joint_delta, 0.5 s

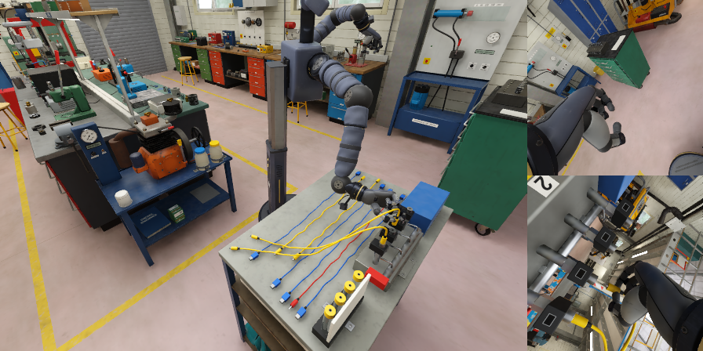R joints -38 89 -71 66 -40 -80 122, 79 -883 214, 4 -99 -10, 100 4 -1, 0, tips 17 39 104, 19 60 106, 6 45 62, -10 43 56, -22 42 51. L joints 122 17 -81 113 88 -99 96, 411 -21 546, 0 0 -100, -100 0 0, 13, tips 17 -27 106, 17 -67 107, 6 -43 74, -10 -40 66, -21 -39 60. Torso joints 896. Base. Camera -421 -1331 807, 13 80 -59, 98 -19 -4

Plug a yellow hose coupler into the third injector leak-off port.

R506474506470494495523500t505525483i507471476m500500500r500500500l501499500 L500499500500500500500501t500500500i500500500m500500500r500500500l500500500
